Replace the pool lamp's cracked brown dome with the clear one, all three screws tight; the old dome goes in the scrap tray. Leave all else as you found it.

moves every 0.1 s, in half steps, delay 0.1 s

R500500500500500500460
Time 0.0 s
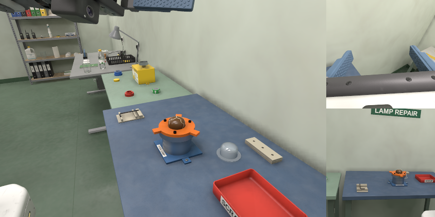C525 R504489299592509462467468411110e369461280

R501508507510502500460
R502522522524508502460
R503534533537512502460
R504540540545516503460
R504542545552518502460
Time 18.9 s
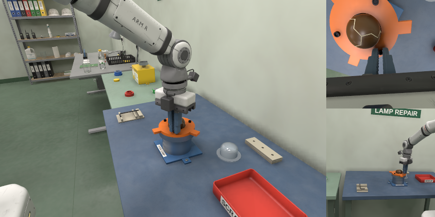C525 R506579378500600500577500436008e440475328

R500500500500426500500
R500500500500388500500
R500500500501374502500
R500500500503372500500
R500500500503372500500
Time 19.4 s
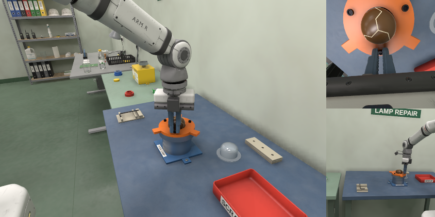C525 R506579378500600500600500507008e441475328

R500500500502370499500
R500500500500370500500
R500500500500370500500
R500500500502372499500
R500500500502372499500
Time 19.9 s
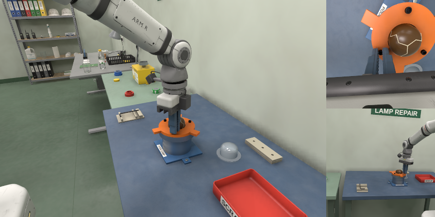C525 R506579378500600500537500593008e440475328

R500500500502372499500
R500500500500370500500
R500500500500370500500
R500500500501370502500
R500500500501372502500
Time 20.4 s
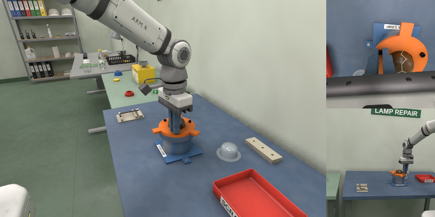C525 R506579378500600500432500573008e440475328

R501500502503372500500
R501500502502372499500
R501500502502370499500
R500500500502370499500
R500500500502370499500
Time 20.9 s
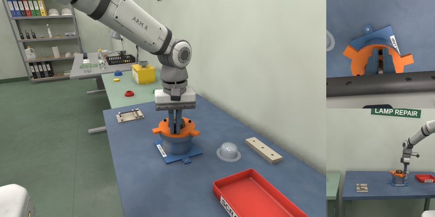C525 R506579377500600500404500471008e440475328

R498500501502372499500
R498500501500372500500
R498500501501372502500
R498500501501370502500
R498500501503370500500
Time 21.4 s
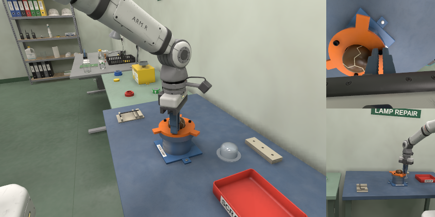C525 R506578378500600500484500401008e440475328

R500500500502398499500
R500500500500446500500
hold
hold
hold
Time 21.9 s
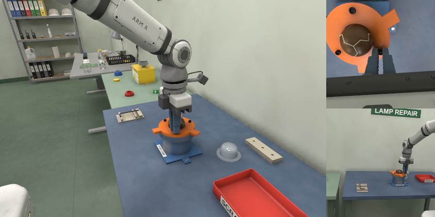C525 R506578378500600500541500409008e440475328

R500500500500500500510
R500500500500500500507
hold
hold
R500500500500526500500
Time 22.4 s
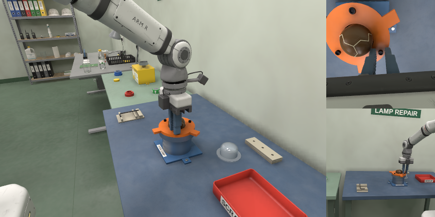C525 R506579378500600500541500409015e440475328

R500500500500574500500
R500500500500612500500
R499498498500628500500
R499498498500630500500
R500500500498630501500
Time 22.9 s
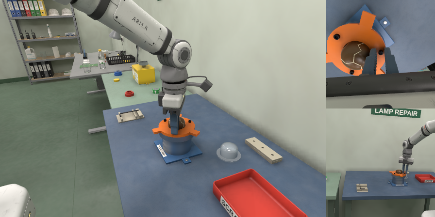C525 R506578378500600501456501410015e440475328

R500500500498628501500
R500500500498628501500
R500498500499628498500
R500500500497630500500
R498500501498630501500
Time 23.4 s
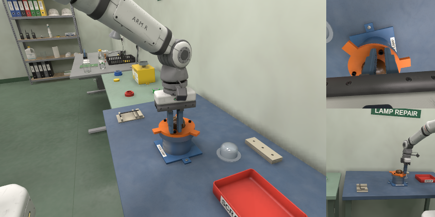C525 R506578378500600500400500501015e440475328

R498500501500628500500
R500498500500628500500
R499500498498628501500
R500500500498630501500
R500500500500630500500
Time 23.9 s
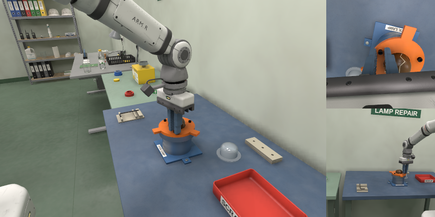C525 R506579378500600500457500590015e441475328

R500498500499630498500
R499500498498628501500
R500500500498628501500
R500500500500628500500
R500498500499630498500
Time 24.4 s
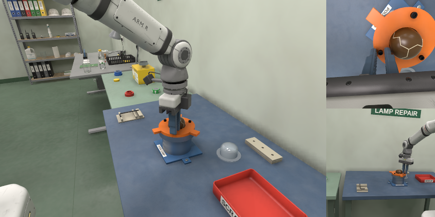C525 R506579378500600500563500578015e440475328

R500500500500630500500
R500500500498628501500
R500500500498628501500
R500498500497628500500
R500500500499630498500
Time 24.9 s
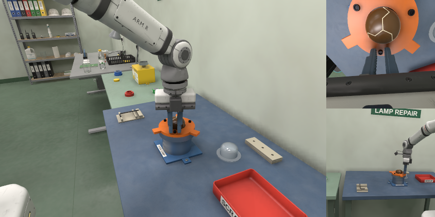C525 R506578378500600500597500477015e441475328

R500500500500602500500
R500500500500554500500
R500498500500516500500
hold
hold
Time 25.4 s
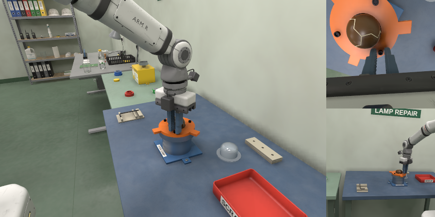C525 R506578378500600500577500436015e441475328

R499500498500500500485
hold
hold
R500500500
R500500500500492500500
R500500500500450500500
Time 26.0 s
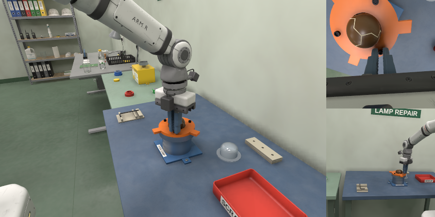C525 R506578378500600500577500436009e440475328

R500500500500404500500
R500500500502378499500
R500500500502372499500
R500500500502370499500
R500500500500370500500
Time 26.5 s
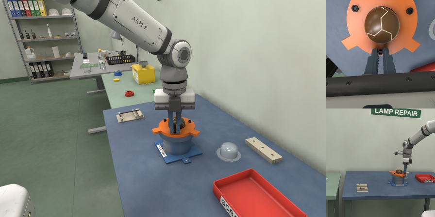C525 R506578378500600500598500518009e440475328

R500500500500372500500
R500500500501372502500
R500500500501372502500
R500500500500370500500
R500500500502370499500
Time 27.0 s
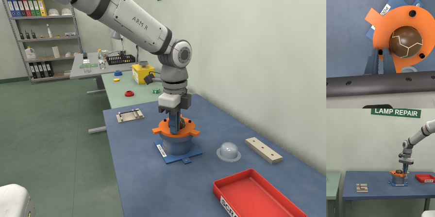C525 R506578378500600500527500596009e440475328

R500500500502370499500
R500500500501372502500
R500500500500372500500
R500500500500372500500
R500500500503370500500
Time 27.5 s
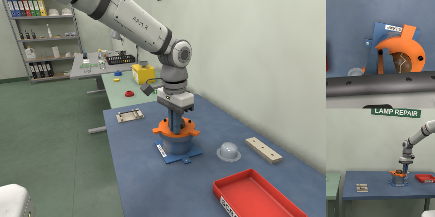C525 R506578378500600500425500566009e440475328

R500500500503370500500
R500500500503372500500
R500500500500372500500
R500500500500370500500
R500500500502370499500
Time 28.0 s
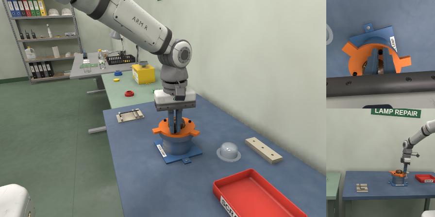C525 R506578378500600500408500461009e440475328

R500500500502372499500
R500500500502372499500
R500500500500370500500
R500500500500370500500
R500500500503380500500
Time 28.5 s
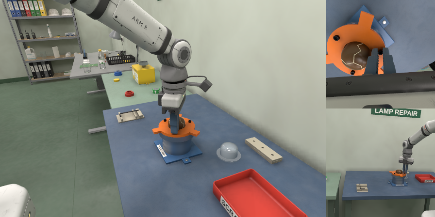C525 R506578378500600500496500400009e440475328

R500500500503422500500
R500500500500466500500
hold
R500500500500500500500
hold
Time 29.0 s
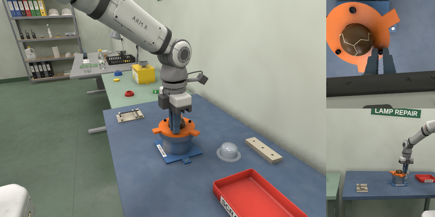C525 R506578378500600500541500409009e440475328

R500500500500500500510
R500500500500500500507
hold
hold
R500500500500528500500
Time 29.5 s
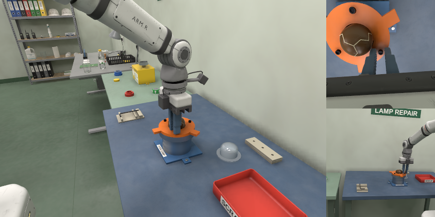C525 R506578378500600500541500409016e440475328

R500500500500574500500
R500498500500612500500
R500498500500626500500
R500498500498630501500
R500500500498630501500
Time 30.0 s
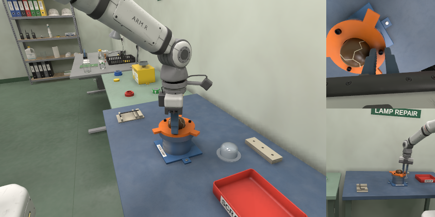C525 R506578378500600501466501406016e440475328

R500500500497628500500
R499500498497628500500
R500500500500628500500
R500500500500630500500
R500500500498630501500
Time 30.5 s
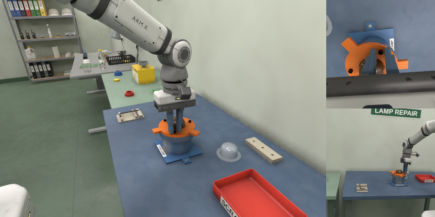C525 R506578378500600501401500489016e440475328

R498500501498628501500
R500500500500628500500
R499498498499630498500
R499498498498630501500
R500500500498628501500
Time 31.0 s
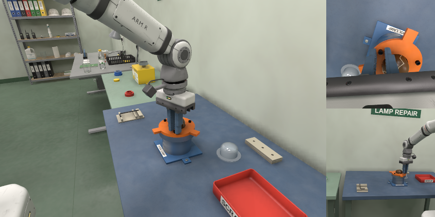C525 R506578378500600500448500585016e440475328

R500500500500628500500
R500500500500628500500
R498498501500630500500
R500500500498630501500
R500500500498628501500
